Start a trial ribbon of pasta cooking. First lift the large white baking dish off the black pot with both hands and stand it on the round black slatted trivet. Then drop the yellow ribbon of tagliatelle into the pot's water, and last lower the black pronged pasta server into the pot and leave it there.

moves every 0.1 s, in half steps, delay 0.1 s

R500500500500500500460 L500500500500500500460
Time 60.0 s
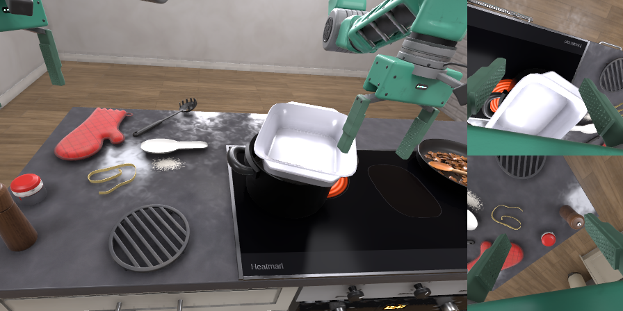C539 R421556352505599490468492406104e449521444 L566565341491599489401490490104e576538436

R509502502500504497460 L502500504500500500460
R523506507500510497460 L505502510499502501460
R542512516500518494500 L508504518499504501500
R559516523498524490460 L510508525499504504460
R571518526499530486466 L509506529499504504465
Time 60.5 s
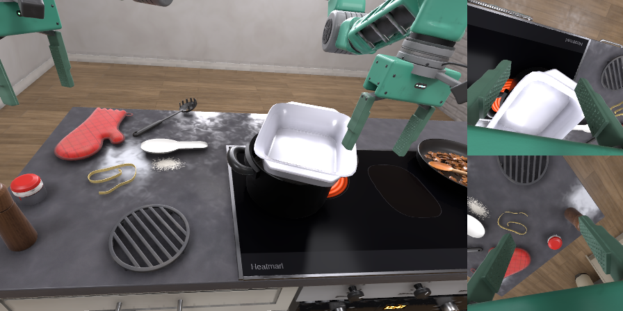C539 R428558355508599488457493410080e451524448 L567566344489599488401488492081e577541439

R580518528498532485500 L512508535498506506500
R581520526499534486500 L514508539498508506500
R581522529499534486500 L518512546498508506500
R582520528499534483500 L518512549498508506500
R580520528499534483500 L518512549496508507500
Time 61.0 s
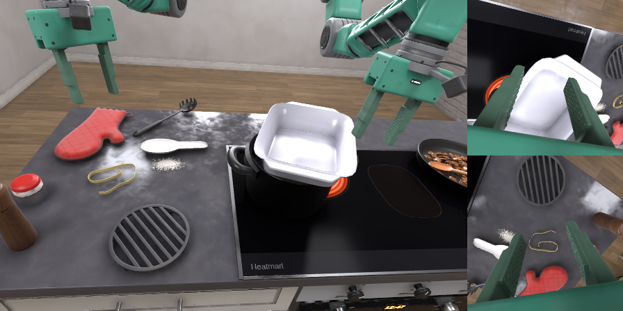C539 R446563361515598484434498425055e456531457 L571568353484598486401484498055e579545446

R580520528498534485500 L519512551496510507500
R581520526498536485500 L519512551496510507500
R582520528498536485500 L519512551498508506500
R579518525501534484500 L518512549498508506500
R580518528501534484500 L520510550496510507500
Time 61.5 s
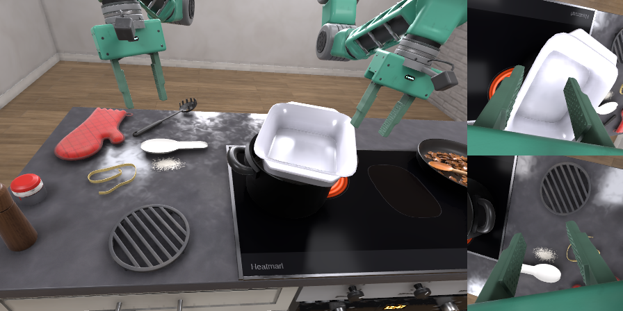C539 R469568369523594476414508450055e461540473 L576571367477596484403478506055e581552461

R578518527498534485500 L519512551498510509500
R578520527498536485500 L519512551496508507500
R578520527498536485500 L517512550498508506500
R578520527498536485500 L519512551498510506500
R580520528498536485500 L520510550498510506500
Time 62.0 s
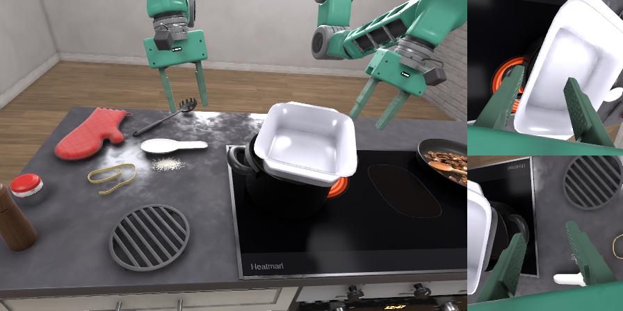C539 R486572375526591468405518475055e461544484 L580573379471594484405473514055e582555472

R578518527499534483500 L520512550496508507500
R579518525499534483500 L518512549496508507500
R578518527498534485500 L517512547499508507500
R578518527498536485500 L515508543498508506500
R574518525498534485500 L513508536498506506500
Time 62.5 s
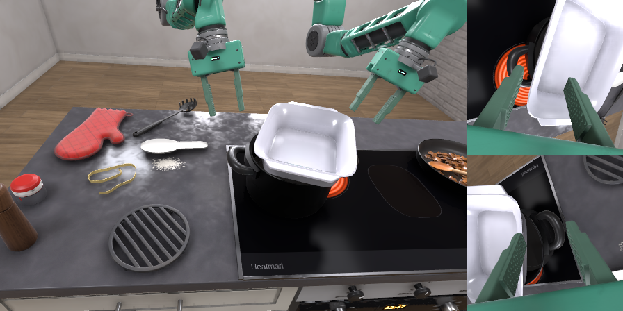C539 R506577382526587459405530503055e456546493 L584576391464592483408468522055e580556483

R572518524499532486500 L512508532499506504500
R562514520501528487500 L509506526499504504500
R548510516499522489500 L508504521499504501500
R529508510498514493500 L505504512
hold
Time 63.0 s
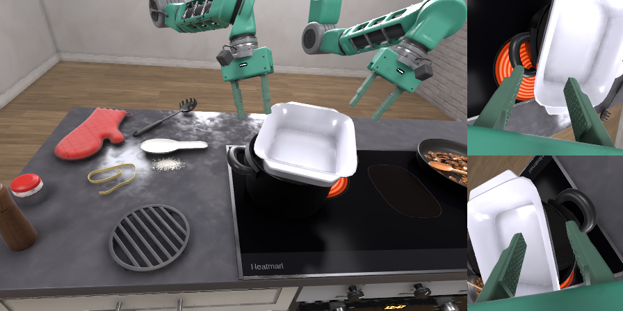C539 R521581388525584452412540525055e450547492 L587577398460590483410465527055e578556489

L500500500
hold
hold
R504514493 L494516498
R509530484501500501500 L488534495500500503500
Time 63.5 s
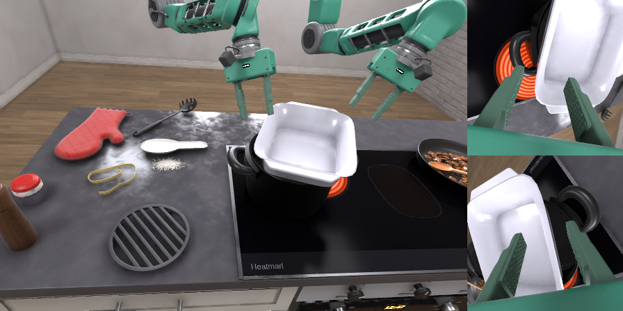C539 R522582387525584451413541526055e450547492 L586578398460590483410465527055e578556490

R514548475 L478554491
R518554468 L475562489
R514556469 L474560490
R513546474 L478550491
R510536480 L483538493
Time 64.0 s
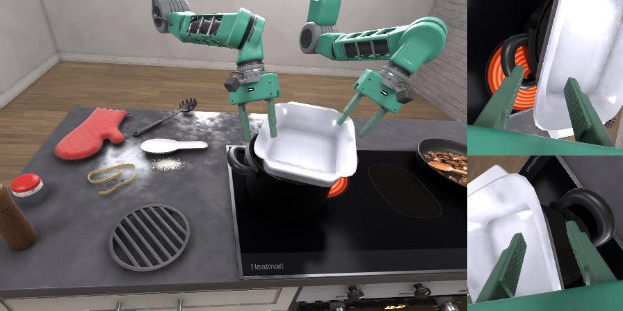C539 R526593381524584452412540527055e454550487 L581591396459590484411464527055e577557493

R507528483 L487530494
R504516490 L493516496
L496506499
hold
R500500500500500500460 L500500500500500500460
R500500500500500500460 L500500500500500500460
